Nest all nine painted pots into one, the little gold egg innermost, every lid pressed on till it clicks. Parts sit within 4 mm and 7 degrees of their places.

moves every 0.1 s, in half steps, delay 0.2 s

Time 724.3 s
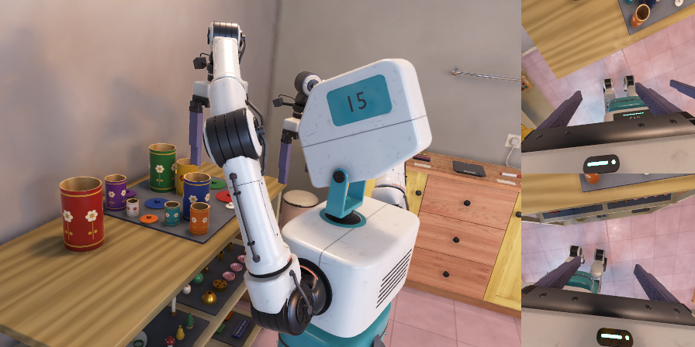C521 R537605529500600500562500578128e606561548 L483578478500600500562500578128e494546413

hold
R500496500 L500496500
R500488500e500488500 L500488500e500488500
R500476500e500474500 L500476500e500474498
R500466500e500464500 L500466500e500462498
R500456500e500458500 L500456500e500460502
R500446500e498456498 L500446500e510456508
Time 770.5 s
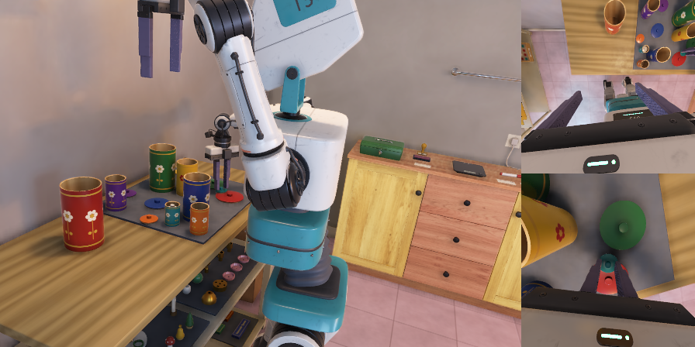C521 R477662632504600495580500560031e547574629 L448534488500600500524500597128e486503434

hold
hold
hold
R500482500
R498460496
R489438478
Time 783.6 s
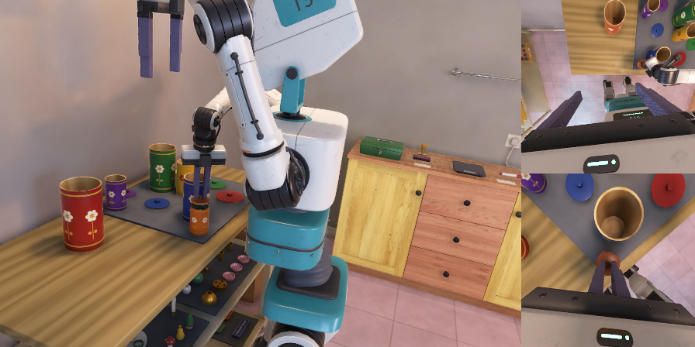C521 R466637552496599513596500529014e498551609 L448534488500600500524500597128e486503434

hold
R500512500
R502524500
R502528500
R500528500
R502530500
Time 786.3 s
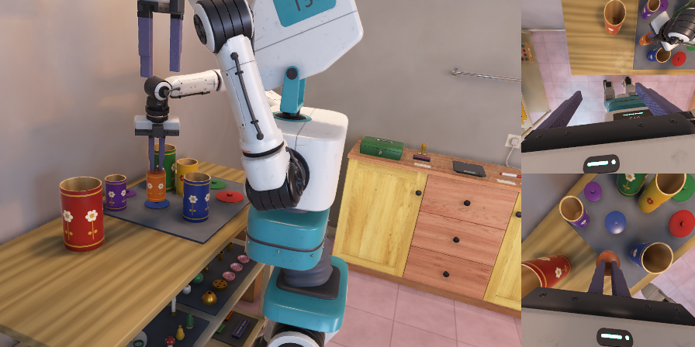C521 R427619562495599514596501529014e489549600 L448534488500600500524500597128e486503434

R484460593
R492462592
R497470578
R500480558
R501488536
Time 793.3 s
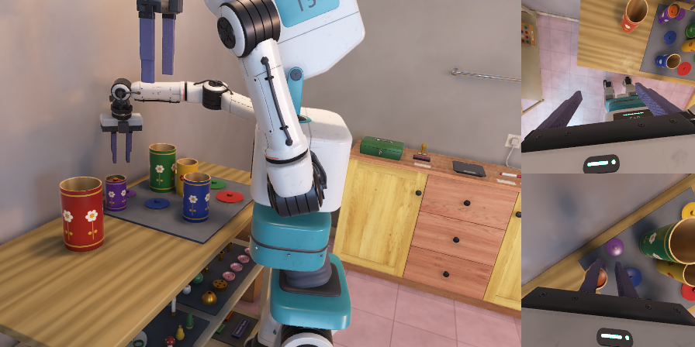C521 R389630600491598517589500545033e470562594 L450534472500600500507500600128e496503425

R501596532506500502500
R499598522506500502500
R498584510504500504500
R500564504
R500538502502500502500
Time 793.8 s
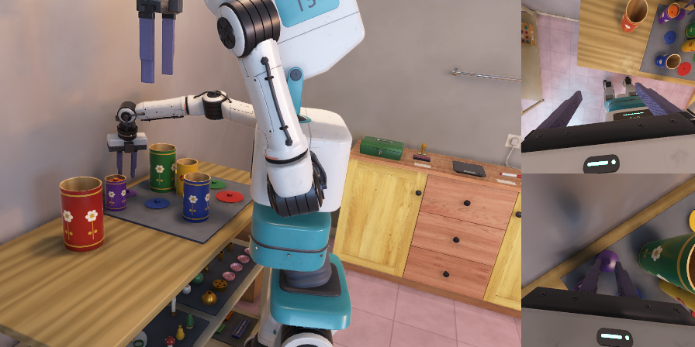C521 R389652611489597522589500545033e470571597 L450534472500600500507500600128e496503425

R498518500
R500506498
hold
R500500500
hold
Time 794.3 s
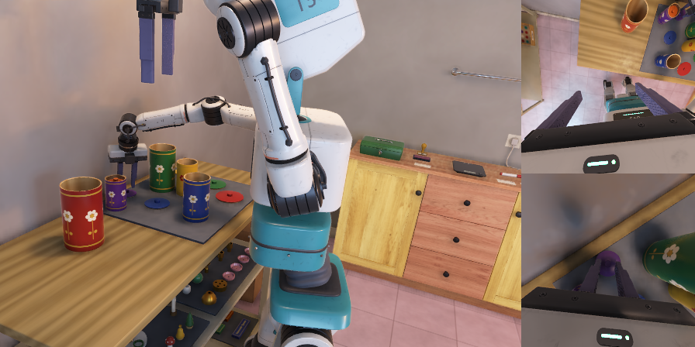C521 R389659611488597523589500545033e470576597 L450534472500600500507500600128e496503425

hold
hold
R500516500
R500530500500500500467
R500524500
R498508500
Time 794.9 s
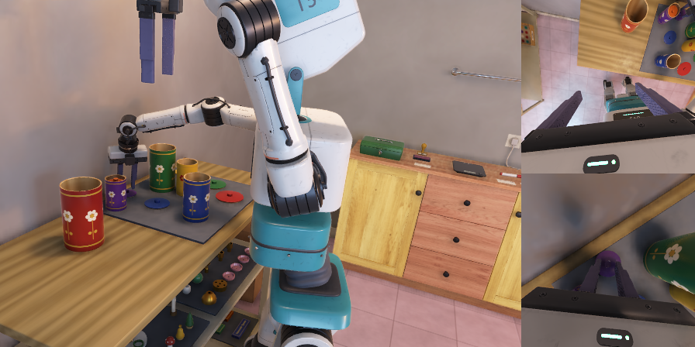C521 R389661611488597523589500545033e470576596 L450534472500600500507500600128e496503425

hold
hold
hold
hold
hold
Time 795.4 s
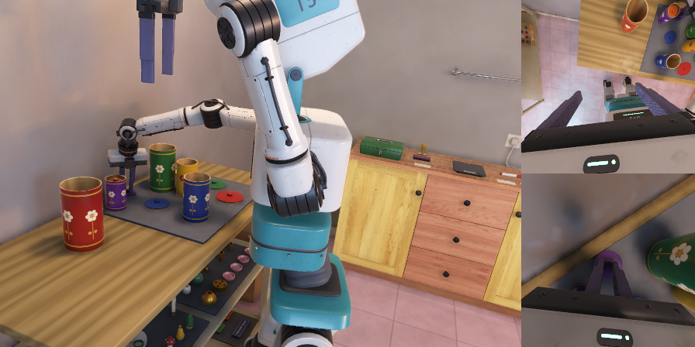C521 R389663611488597523589500545016e470578596 L450534472500600500507500600128e496503425

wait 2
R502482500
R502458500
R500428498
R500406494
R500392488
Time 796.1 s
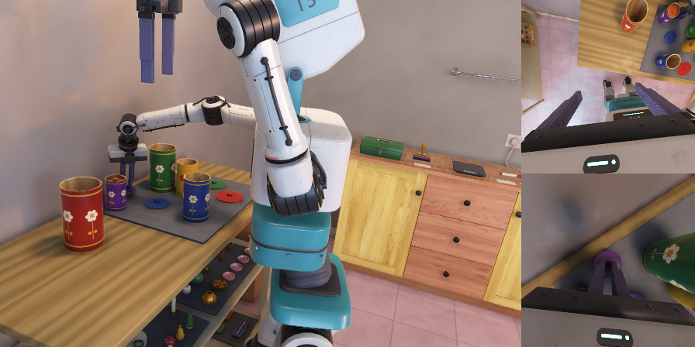C521 R389657611488597523589500545015e470576597 L450534472500600500507500600128e496503425

R501392480
R500408454
R497432426e491458476
R496462406
R498490400
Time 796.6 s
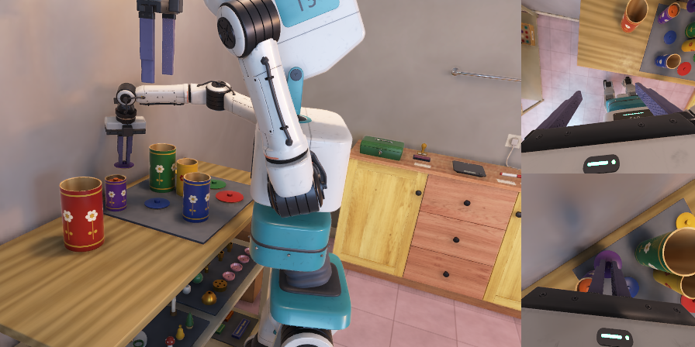C521 R389631603488597523589501545014e472563598 L450534472500600500507500600128e496503425

R499512420
R498522448
R499522476
R500516492
R500508500
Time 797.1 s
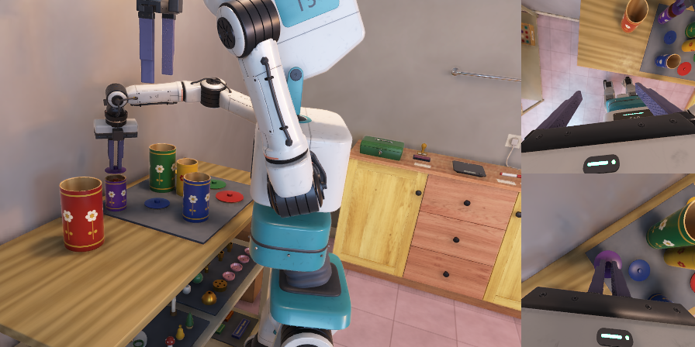C521 R388631583488597523589500545014e468560591 L450534472500600500507500600128e496503425

hold
hold
hold
R500510500
R502520500
R502522500
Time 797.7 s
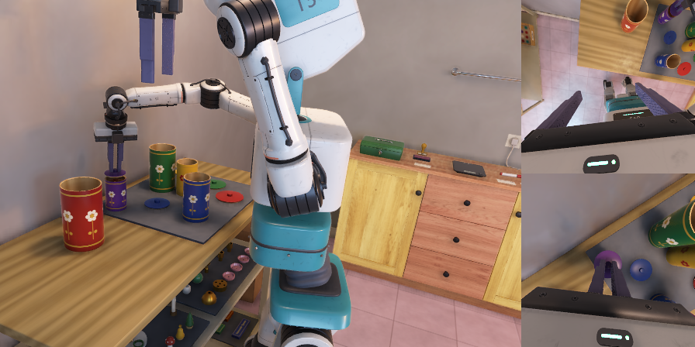C521 R388632583488597523589500545014e468560590 L450534472500600500507500600128e496503425

R500522500
R500528500
R502534502
R504542502
R506552504
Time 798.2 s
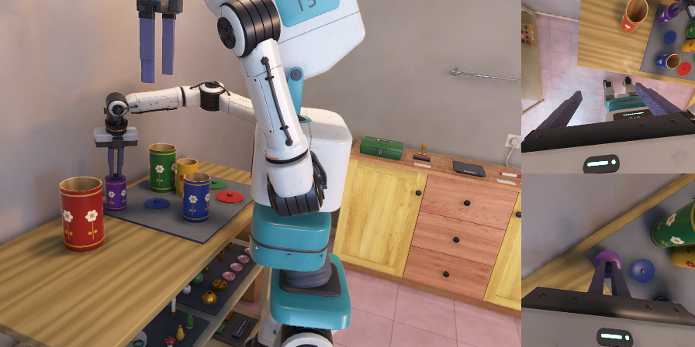C521 R388637583488596523589500545014e467563591 L450534472500600500507500600128e496503425

hold
R506552504
hold
hold
R504528502498500496500
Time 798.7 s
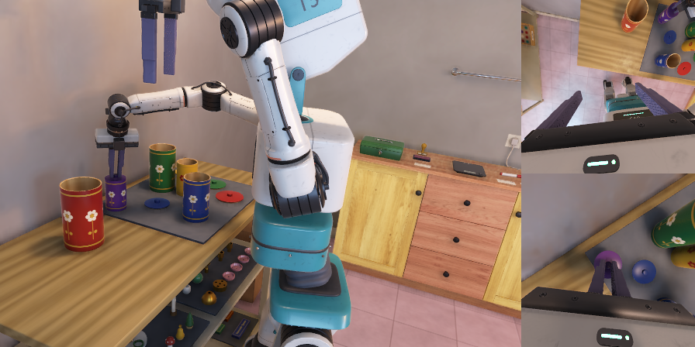C521 R388637583485596524589502545014e468563592 L451534471500600500507500600128e496503425

R502506500500500498500
R500494500
R502486500500498500500
R516470501500496500500
R532458503500496500500
R554450508500492500500e544462546
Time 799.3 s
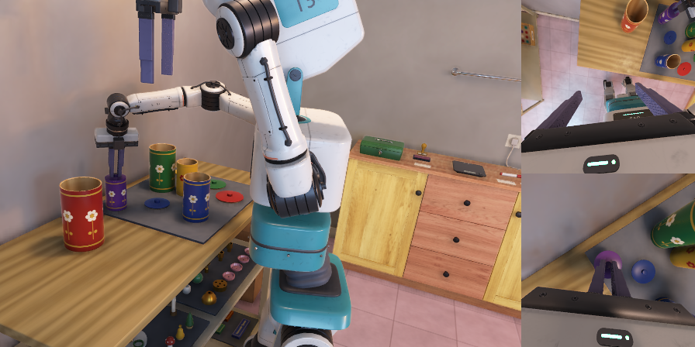C521 R389636583486596524589502546014e468562592 L450534472500600500507500600128e496503425

R573444513500490500500
R585442521500488498500
R585444525500488498500
R581444533500488498500
R580442539500490498500
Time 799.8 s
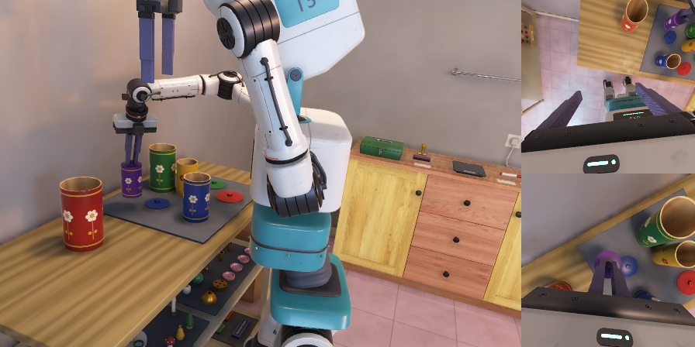C521 R404623586483596523585502553014e482554605 L450534472500600500507500600128e496503425

R576442545500490498500
R570444551500488498500
R566446561500488498500
R563450570500488498500
R557458578500488498500
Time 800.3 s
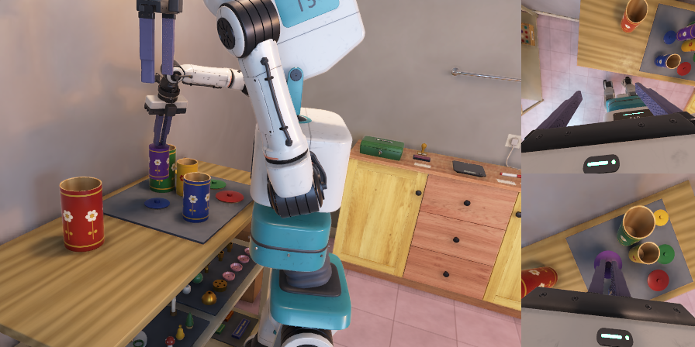C521 R425607596480596521579503562014e503553619 L450534472500600500507500600128e496503425

R551468584502490500500
R543480586502490500500
R535490583502490498500
R523504563500492500500
R512516540500494500500
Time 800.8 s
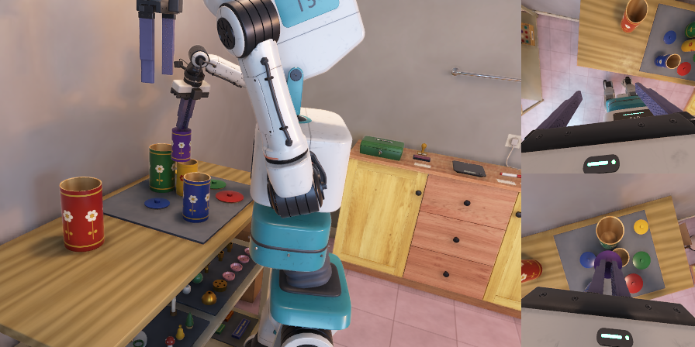C521 R440597617478596519571502570014e521561627 L450534472500600500507500600128e496503425

R505518518
R502512504
R500506500
hold
hold
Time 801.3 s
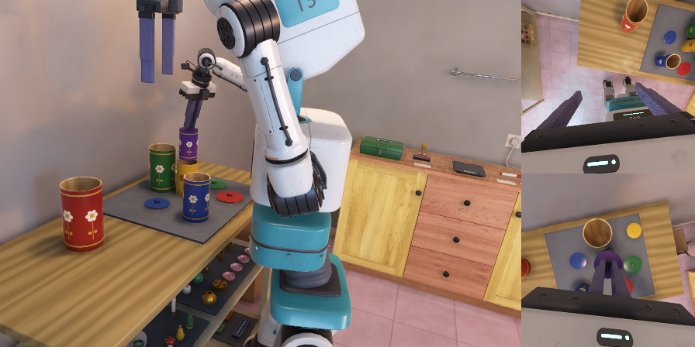C521 R444600627478596518568502573014e526566628 L450534472500600500507500600128e496503425

R500500498
hold
hold
R498510500
R498522500
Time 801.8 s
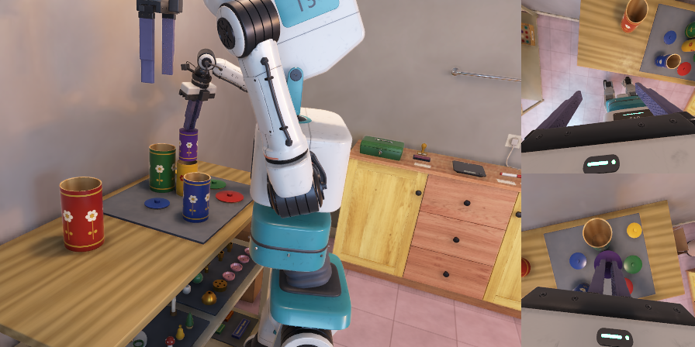C521 R444601627478596518568502573014e526566628 L450534472500600500507500600128e496503425

R500532500
R500540500
R500558500
R500576500
R500584498
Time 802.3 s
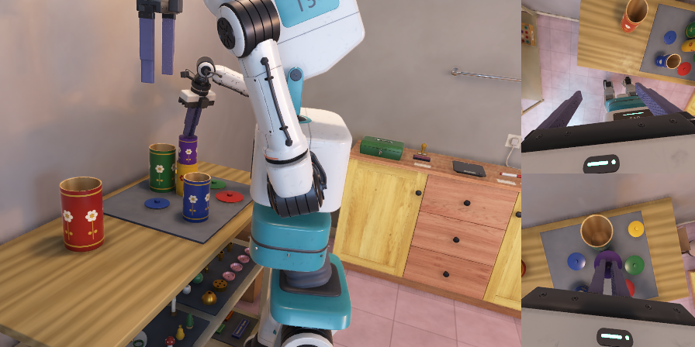C521 R443609627478596518568502573014e527568628 L450534472500600500507500600128e496503425

R500584498
R500578500
R500566500
R500544500
R500524498500500500510
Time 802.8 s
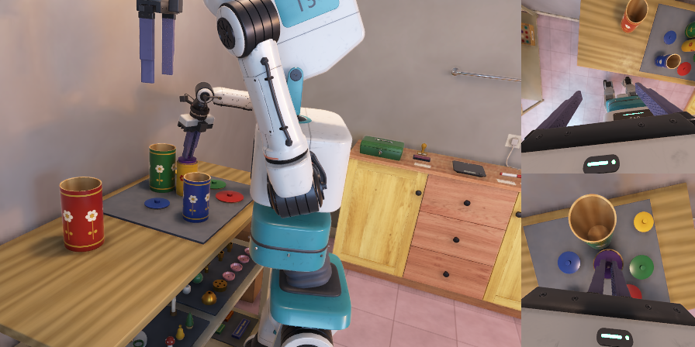C521 R443631627478596518568502573014e531573629 L450534472500600500507500600128e496503425

R500510500500500500508
R500502500
hold
hold
hold
